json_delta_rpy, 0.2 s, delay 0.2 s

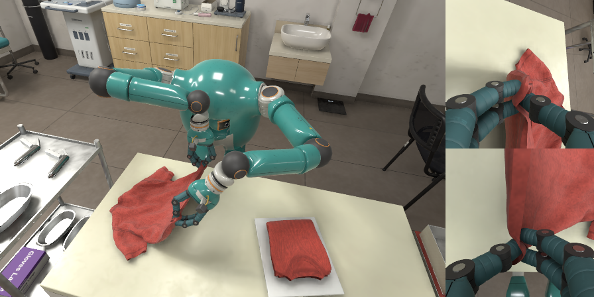R 404 36 901, 9 8 -99, 1 -100 -8, 0, tips 0 -4 142, 12 6 145, -12 5 144. L 642 35 906, 32 -58 -75, -12 -81 58, 0, tips 0 6 143, 12 -6 145, -12 -5 144. Base. Camera 1054 224 1545, -75 -14 -64, -22 97 5

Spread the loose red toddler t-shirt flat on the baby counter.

{"right": {"position": {"x": 0.0, "y": 27.1, "z": -20.8}, "rotation": {"roll": -0.5, "pitch": 0.6, "yaw": 0.0}}, "left": {"position": {"x": 0.3, "y": 27.8, "z": -20.8}, "rotation": {"roll": 0.7, "pitch": 0.7, "yaw": -0.1}}}
